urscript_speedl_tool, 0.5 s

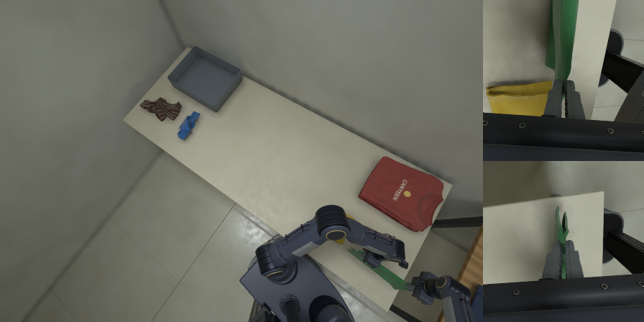R 582 1173 -217, -10 98 -15, -60 -19 -78, 5. L 417 1175 -92, -11 98 -16, -59 -19 -78, 4. Base. Camera 1341, -12 94 31, 99 13 0

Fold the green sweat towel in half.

speedl(in_tool([-0.004, -0.074, 0.064, -0.32, 0.01, 0.00]), a=5) # right
rq_move(245) # right
speedl(in_tool([-0.003, -0.074, 0.063, -0.32, 0.01, 0.00]), a=5) # left
rq_move(245) # left
set_base([0.000, 0.000, 0.000])
